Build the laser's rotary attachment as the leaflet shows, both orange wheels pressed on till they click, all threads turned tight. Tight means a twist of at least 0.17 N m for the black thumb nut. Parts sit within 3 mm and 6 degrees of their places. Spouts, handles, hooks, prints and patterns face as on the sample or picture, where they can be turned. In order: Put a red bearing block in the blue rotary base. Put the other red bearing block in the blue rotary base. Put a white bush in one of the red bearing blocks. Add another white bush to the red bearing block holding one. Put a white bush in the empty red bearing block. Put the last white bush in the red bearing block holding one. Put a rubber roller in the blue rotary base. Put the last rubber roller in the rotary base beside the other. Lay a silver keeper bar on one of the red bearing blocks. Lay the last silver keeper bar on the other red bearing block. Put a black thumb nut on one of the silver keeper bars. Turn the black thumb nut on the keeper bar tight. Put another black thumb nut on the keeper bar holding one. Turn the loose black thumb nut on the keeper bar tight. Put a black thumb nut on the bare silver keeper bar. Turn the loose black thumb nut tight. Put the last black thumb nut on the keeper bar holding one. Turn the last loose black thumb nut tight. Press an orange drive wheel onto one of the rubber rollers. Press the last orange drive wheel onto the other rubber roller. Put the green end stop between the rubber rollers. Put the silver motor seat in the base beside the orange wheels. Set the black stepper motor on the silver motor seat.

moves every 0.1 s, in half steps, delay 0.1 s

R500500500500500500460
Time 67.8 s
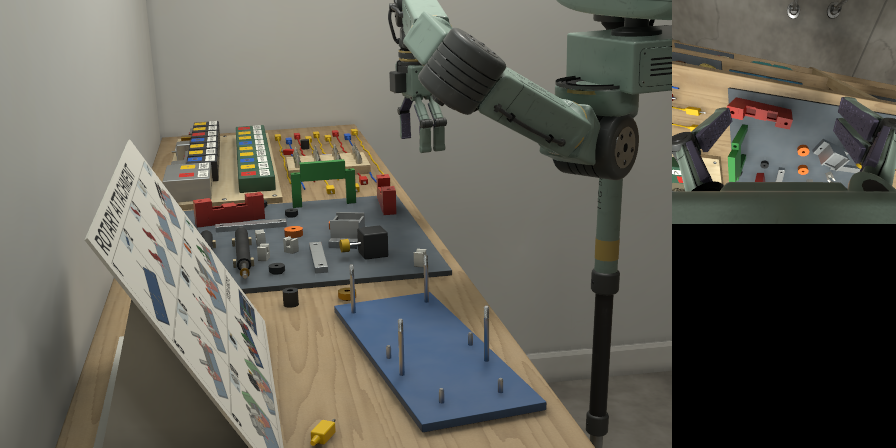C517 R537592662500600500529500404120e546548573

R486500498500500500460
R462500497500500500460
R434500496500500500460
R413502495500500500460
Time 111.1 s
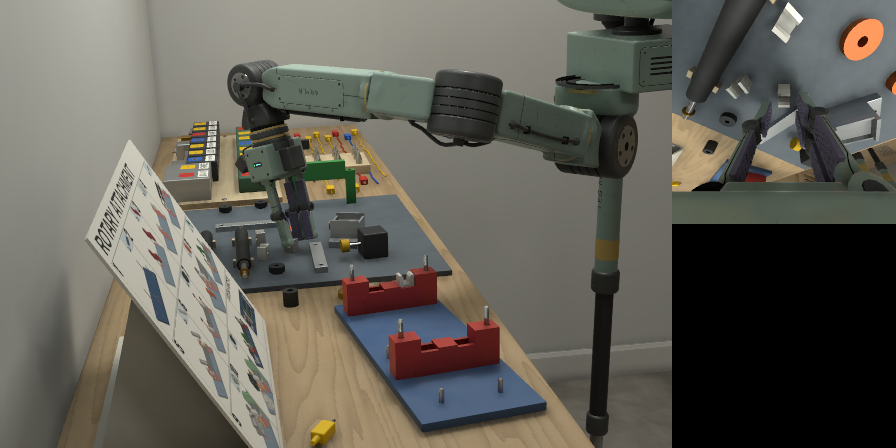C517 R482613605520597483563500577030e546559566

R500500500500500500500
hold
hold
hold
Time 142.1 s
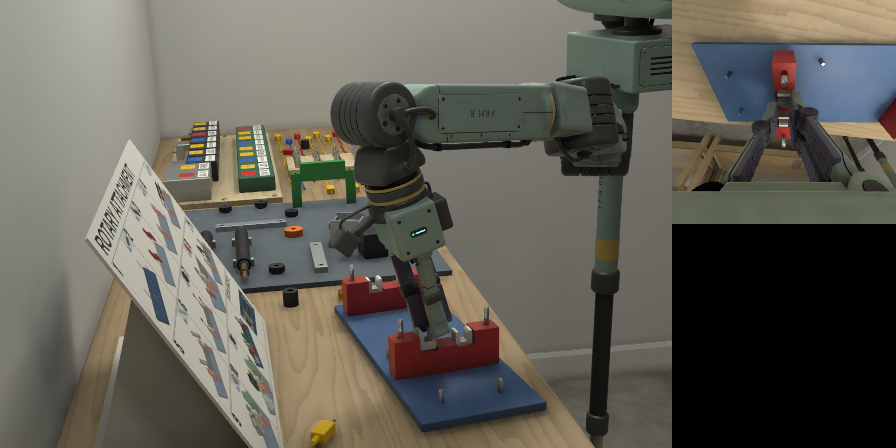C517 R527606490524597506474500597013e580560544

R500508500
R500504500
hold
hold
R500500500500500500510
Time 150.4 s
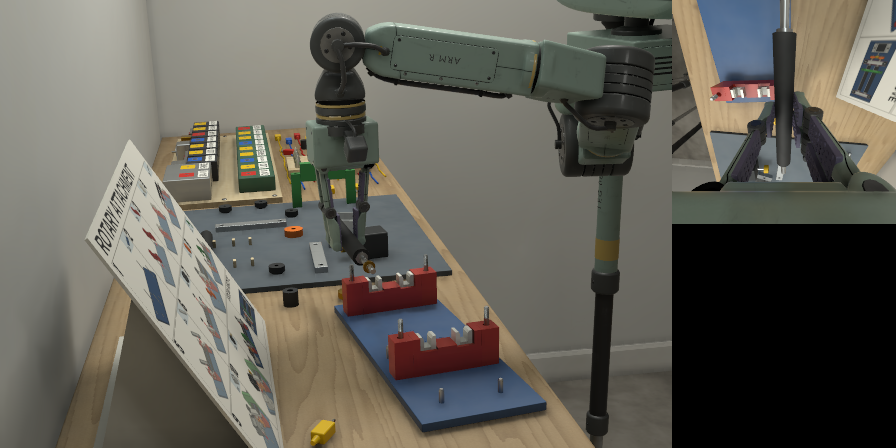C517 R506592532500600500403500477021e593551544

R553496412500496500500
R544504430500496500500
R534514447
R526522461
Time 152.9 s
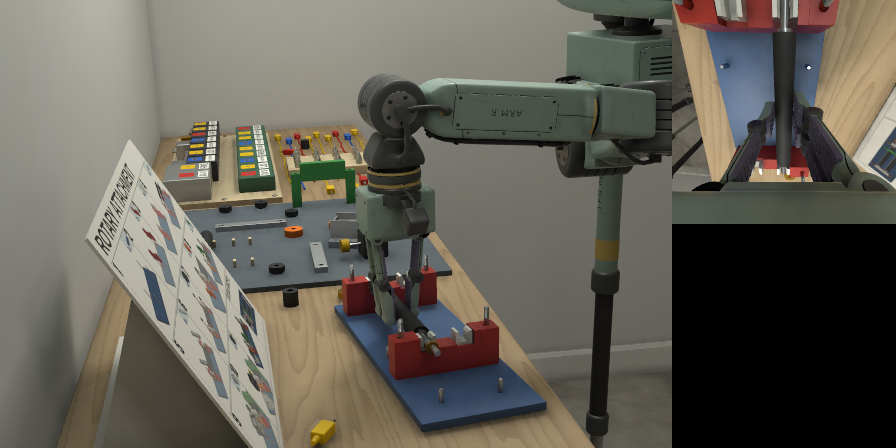C517 R518610513500600500403500474021e603561539

hold
R500500500500502500510
R500502500500502500509
hold
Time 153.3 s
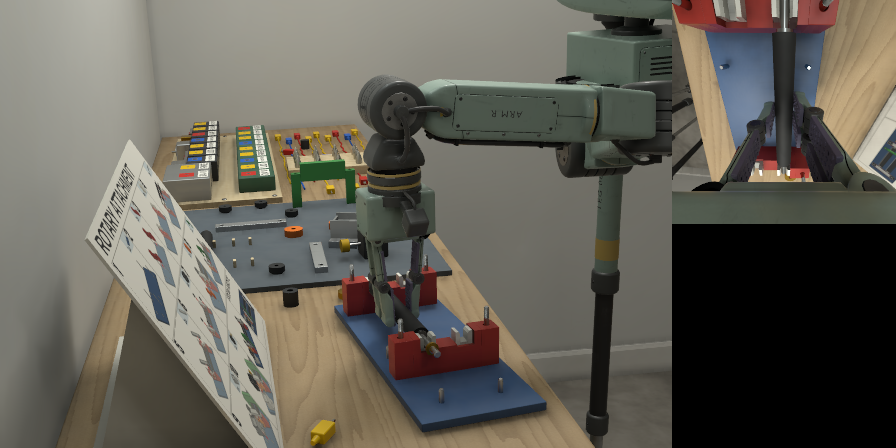C517 R518610513500600500403500475028e603561539

hold
R500486500
R500460500
R490438513
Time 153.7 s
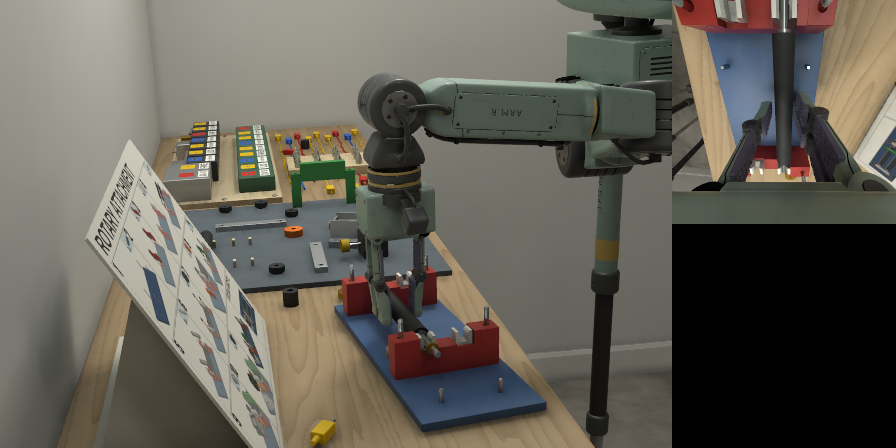C517 R518607513500600500403500475030e603560540

R471426536
R451440562500502500508
R436464577500504500500
R430488585500504500500
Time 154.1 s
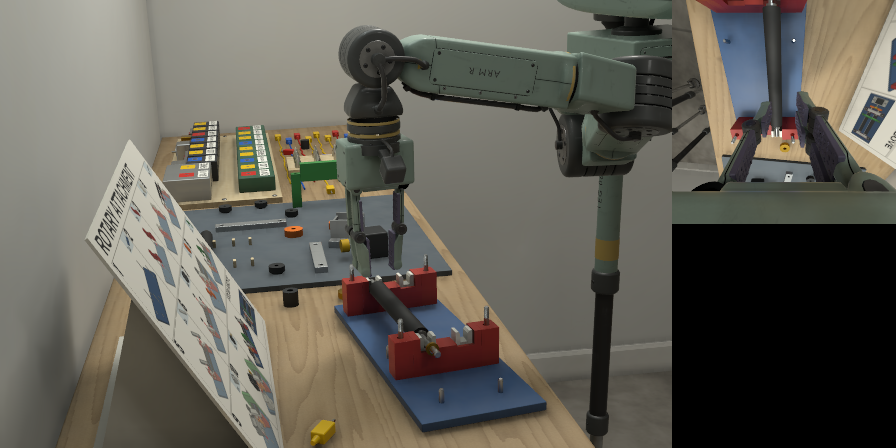C517 R509595524500600500403500476034e595553543

R429500589500504500500
R428508591500504500500
R429510589500504500500
R426510590
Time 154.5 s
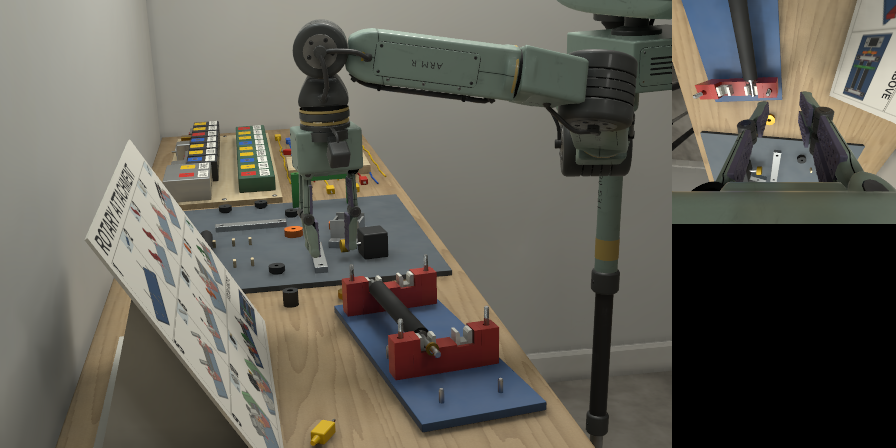C517 R494595542500600500402500479038e582552547

R426510590502504501500
R426510590
R428512591499504502500
R428510591499504502500
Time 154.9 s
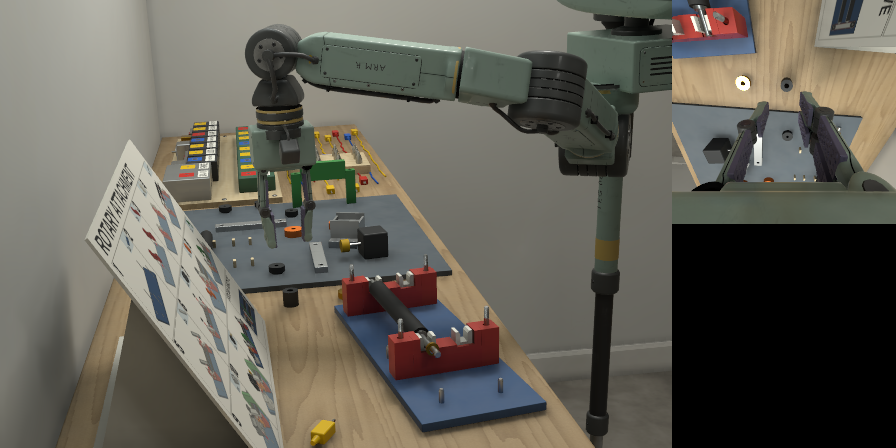C517 R479598561500600500402500481038e567553553

R429510589500504500500
R429510587500504500500
R426510590499504502500
R426512590501504503500
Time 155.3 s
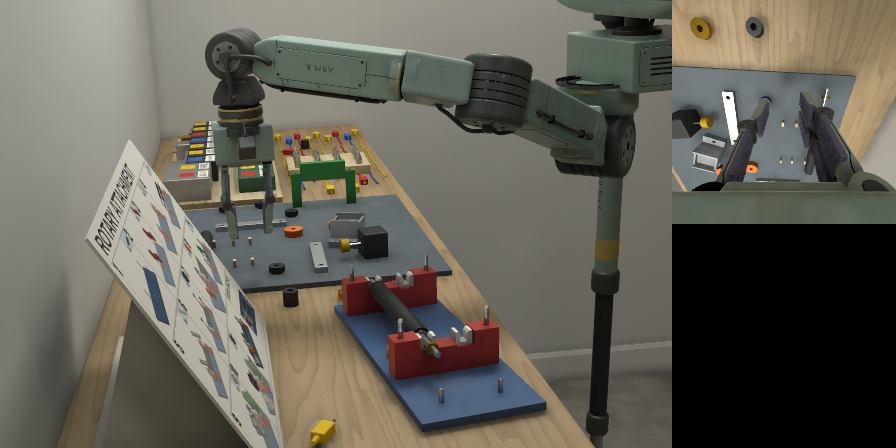C517 R464600580501600500401501484038e551554564

R429514589501504503500
R435518579499504502500
R444520569
R457524553500502500500
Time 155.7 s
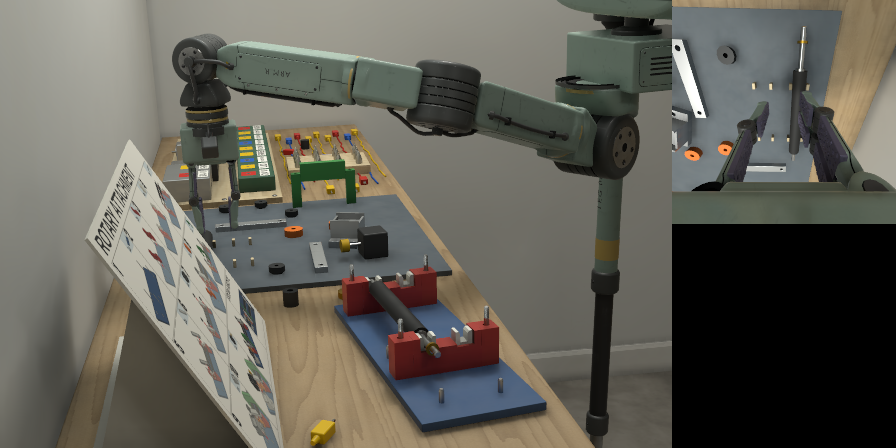C517 R450603597500600500401500487038e537557578

R468530538
R479526524
hold
R499502502
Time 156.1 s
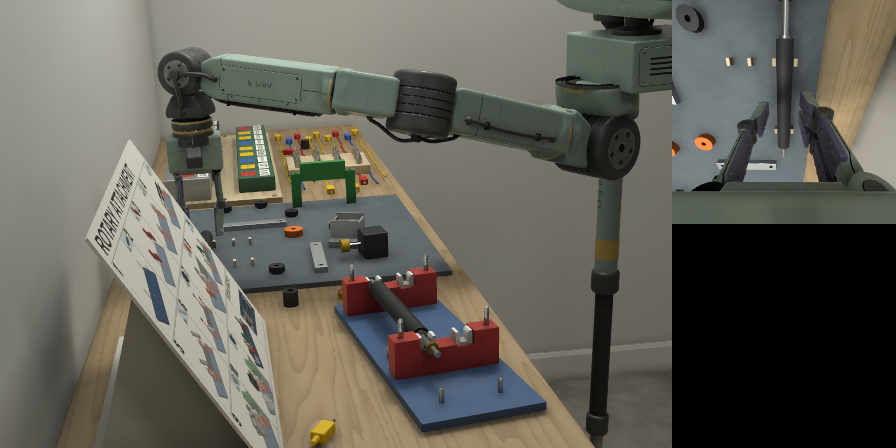C517 R445608603501600500401501487038e532560584

hold
hold
R500514500
R500526500500502500500
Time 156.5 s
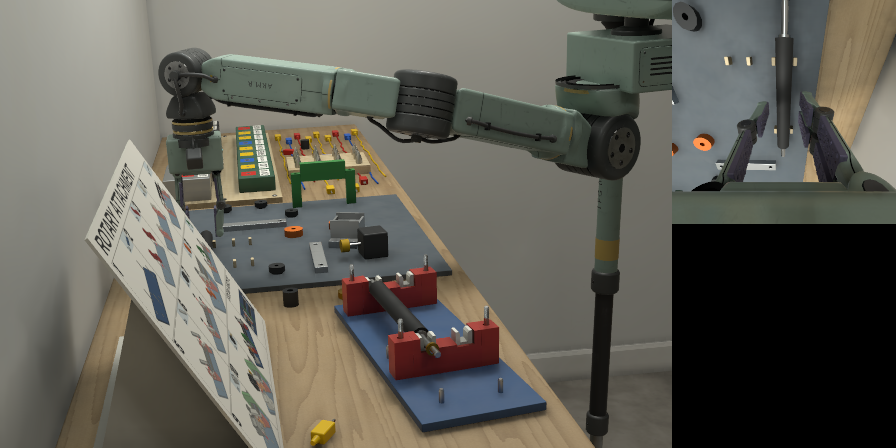C517 R446609603500600500401500487038e533561583

R500532500
R500528500
R500526500
R500524500
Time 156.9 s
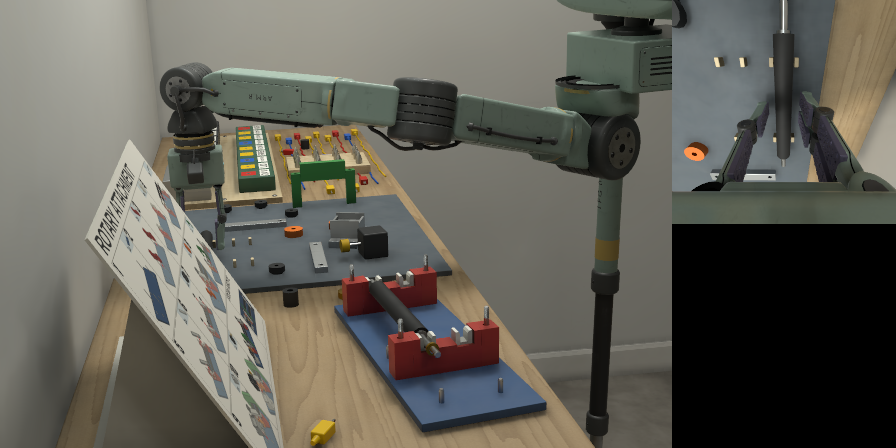C517 R446615603500600500401500488038e533563582

R500516500
hold
hold
R500500500499500502476
hold
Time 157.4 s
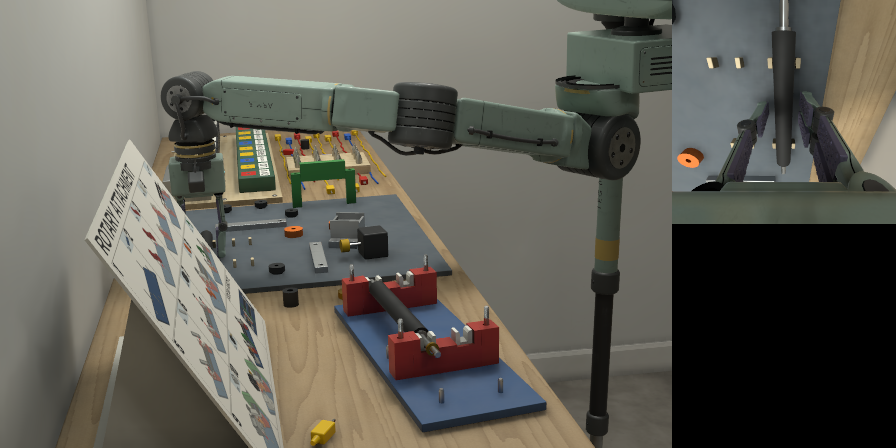C517 R446617603500600500401500488038e533564581

hold
hold
hold
hold
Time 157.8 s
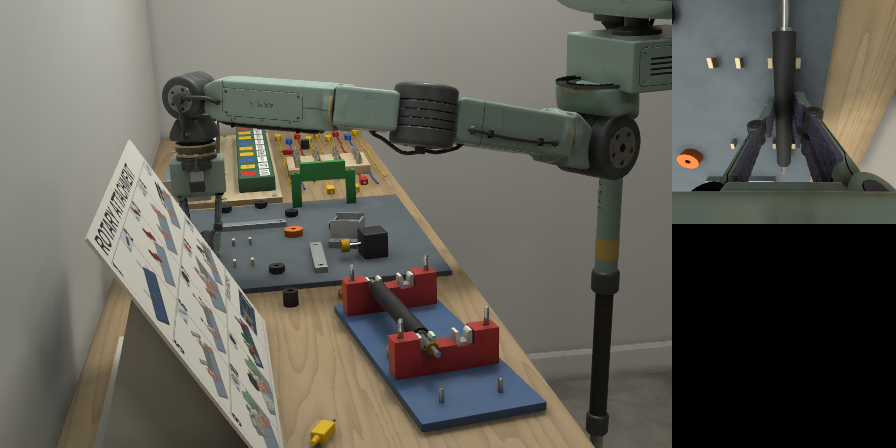C517 R446617603500600500401500488021e533564581

hold
hold
R500500500500500500490
hold
hold
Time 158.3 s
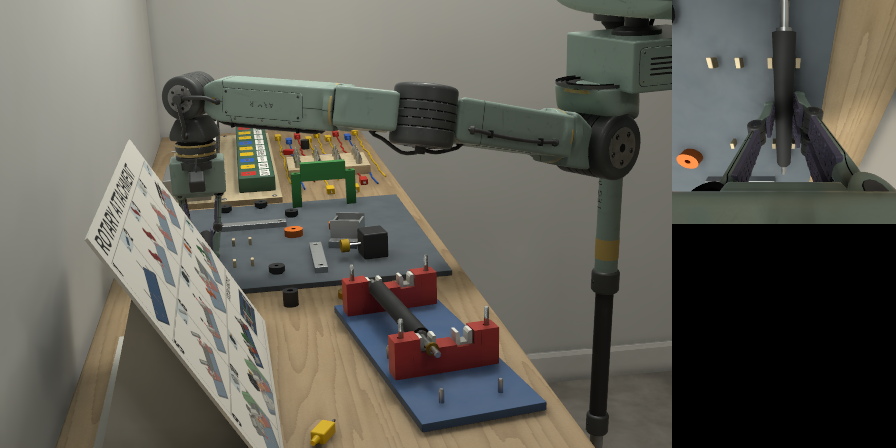C517 R446617603500600500401500488021e533564581

hold
hold
R501474498
R503448497
R515422487
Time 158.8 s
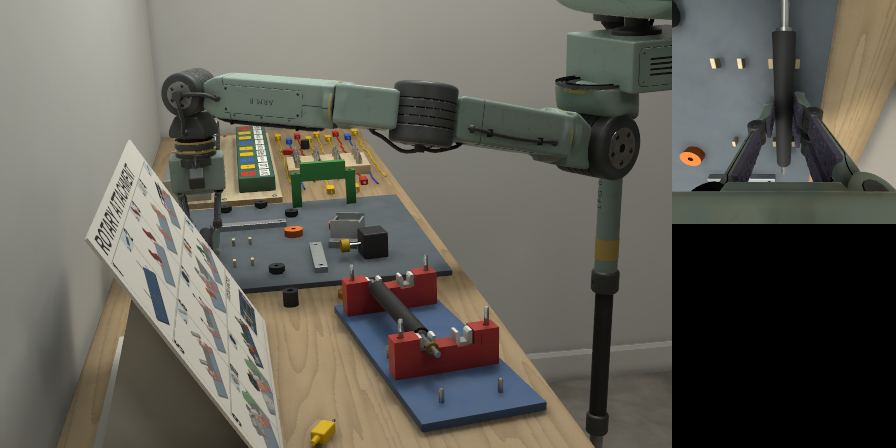C517 R446612602500600500401500488021e533562582

R531414470500498500500
R549424447
R563444431501496498500e554474441
R572470424
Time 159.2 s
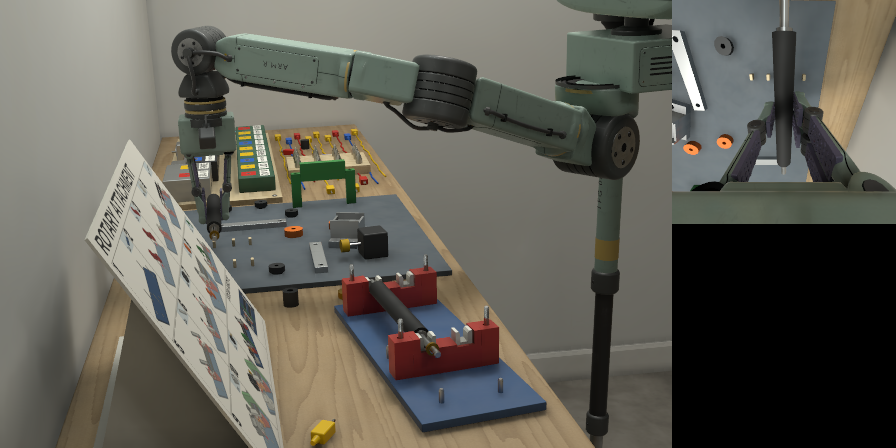C517 R455597593499600499401499486021e542554574

R575484422501496498500
R579494419
R577496418501496498500
R576500420501496498500
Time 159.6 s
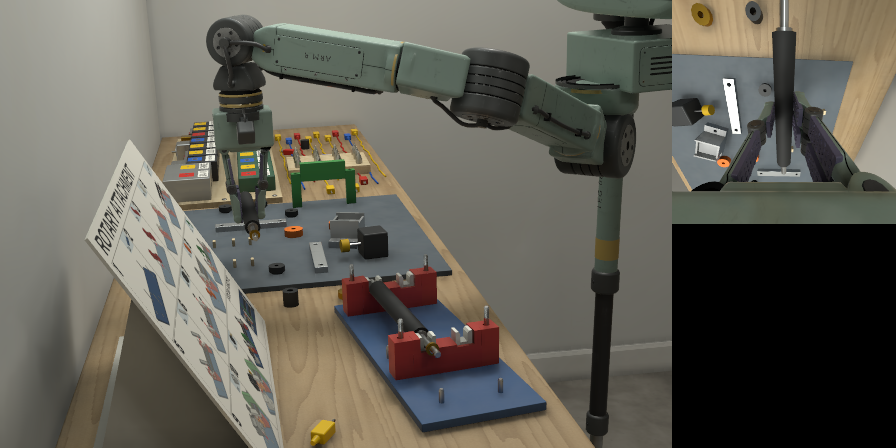C517 R471595576499600500401499484021e558552559

R576500420501496498500
R579498419500496500500
R576498420501496498500
R577500418501496498500
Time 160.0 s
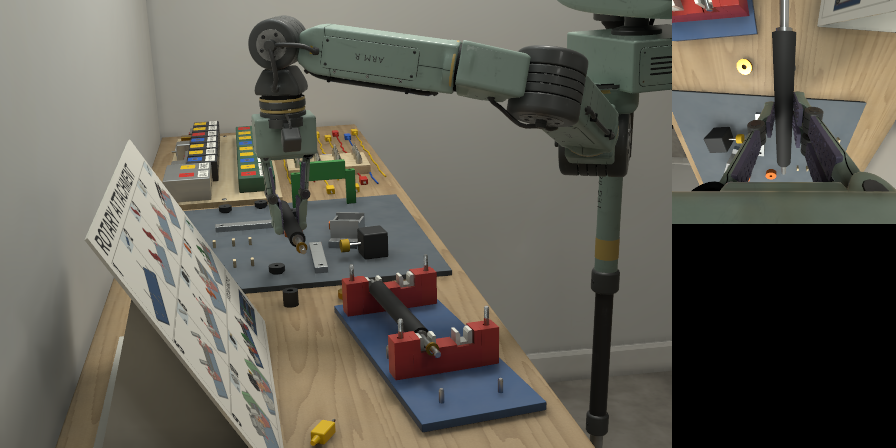C517 R487595559499600500402499481021e576551550

R577500418501496498500
R579500419500496500500
R579498419500496500500
R576498420e569512482
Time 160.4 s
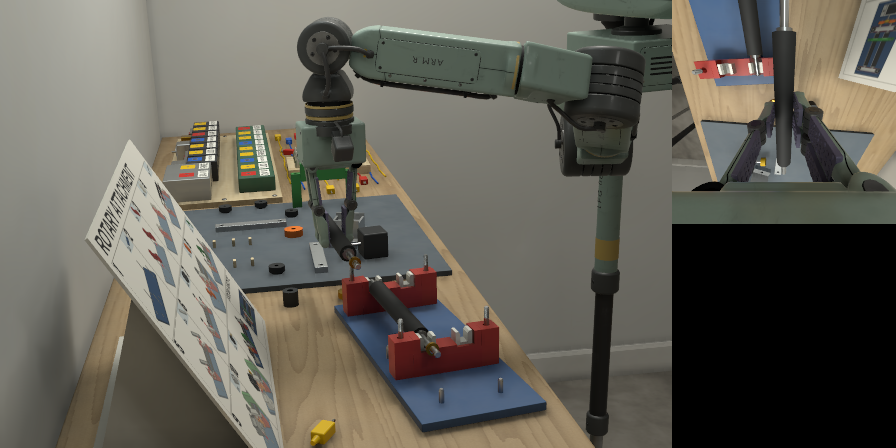C517 R503595543499600500402499478021e592552544

R576500420499496497500
R576504420
R572506424500496500500
R561510435500496500500
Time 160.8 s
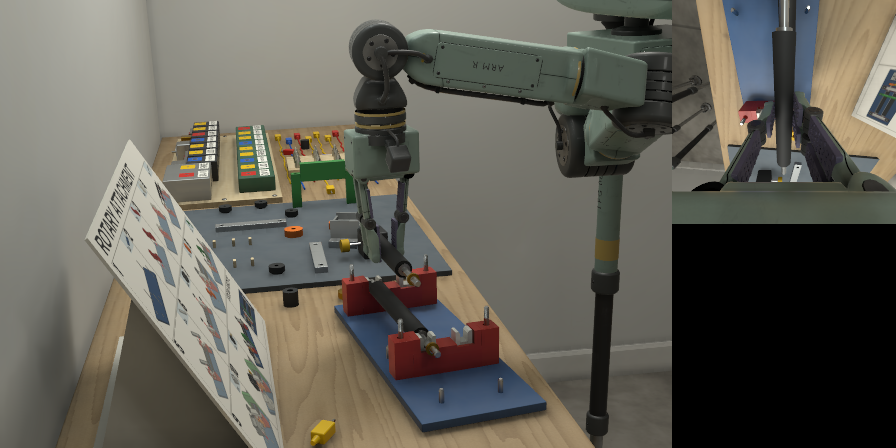C517 R519596526500600500403500476021e606554542

R548516449
R536522461
R528528471
R519532482500498500500
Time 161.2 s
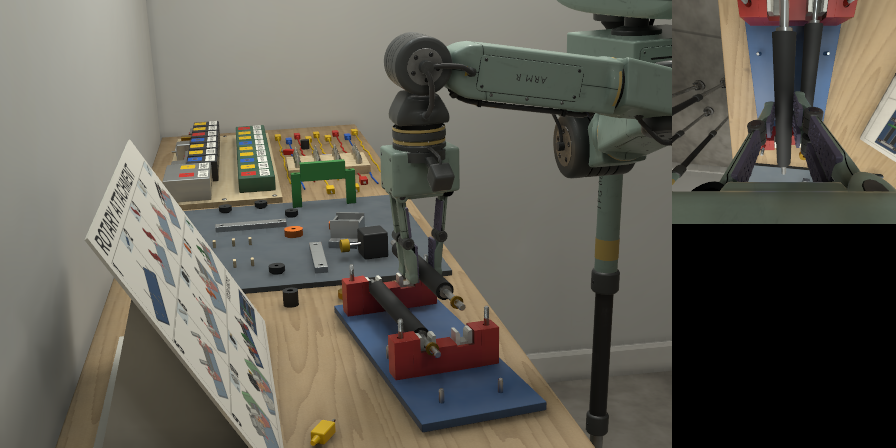C517 R527600517500600500403500475021e613557541

R508534491
R502522496
R500508500
hold
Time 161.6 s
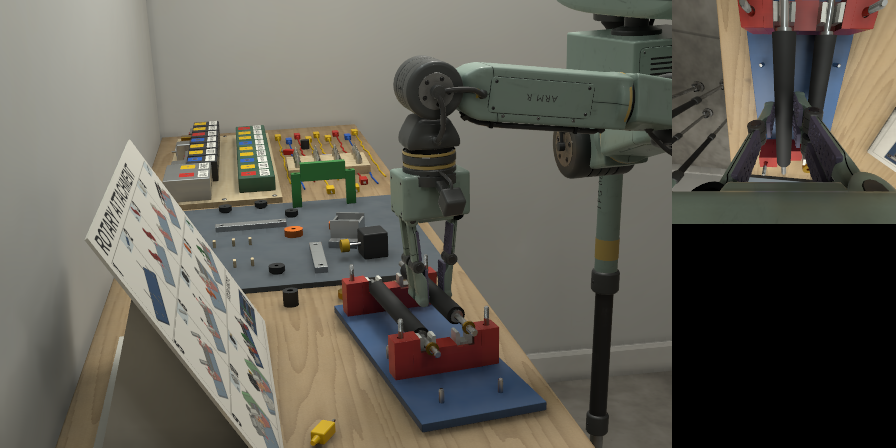C517 R529605516500600500403500474021e614559540

hold
hold
R500502500
R500504500
R500508500
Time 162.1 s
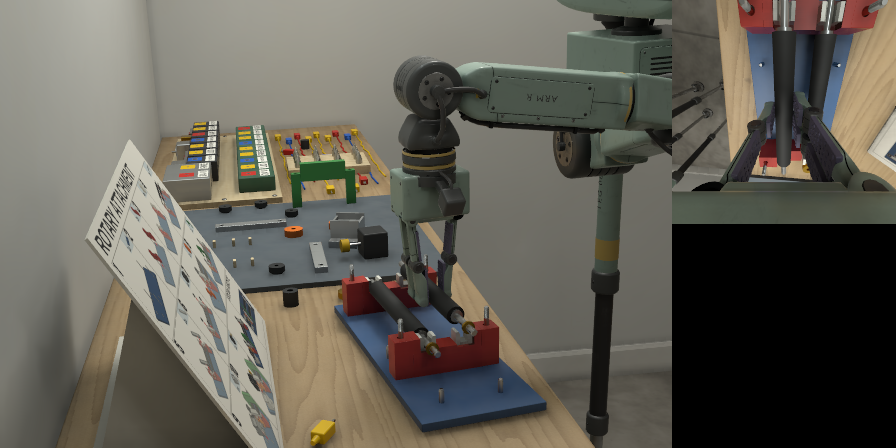C517 R529605516500600500403500474021e614559540

R500508500
R500510500
R500508500
R500508500
